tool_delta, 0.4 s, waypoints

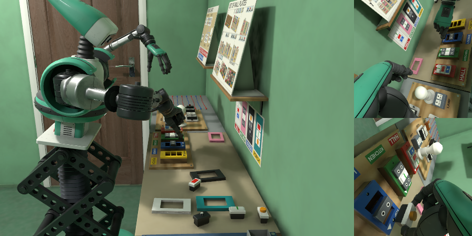R 11 453 1289, 50 87 3, -4 -1 100, 25, tips 14 18 124, 15 72 126, 7 45 63, -10 42 56, -22 41 51. L -103 244 1636, 2 100 0, -73 1 68, 96, tips 15 12 123, 21 -106 124, 4 -106 125, -13 -107 122, -28 -104 102. Base. Camera 546, 0 29 96, 100 0 0

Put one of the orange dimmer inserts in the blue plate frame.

R513496500500501500485t501513498i501488498m500500500r500500500l500500500 L500500500499500499500 B500500500
